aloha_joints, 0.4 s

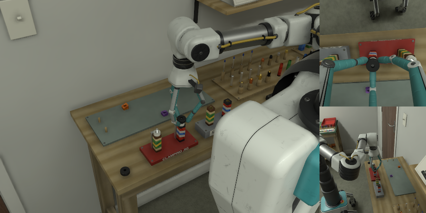R joints 68 59 -80 130 74 -90 22, 451 -225 94, 0 -1 -100, 67 74 -1, 25, tips 0 -19 199, 16 10 200, -16 10 199. Torso joints 419. Camera -102 308 748, 61 -49 -62, -63 -78 -1
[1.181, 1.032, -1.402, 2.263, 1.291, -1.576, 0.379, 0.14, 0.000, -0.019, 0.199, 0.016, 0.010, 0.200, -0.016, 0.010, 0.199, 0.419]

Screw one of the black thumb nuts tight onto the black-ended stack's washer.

[1.131, 1.019, -1.342, 2.257, 1.285, -1.612, 1.454, 0.06, 0.000, -0.013, 0.198, 0.006, 0.005, 0.197, -0.009, 0.004, 0.196, 0.419]
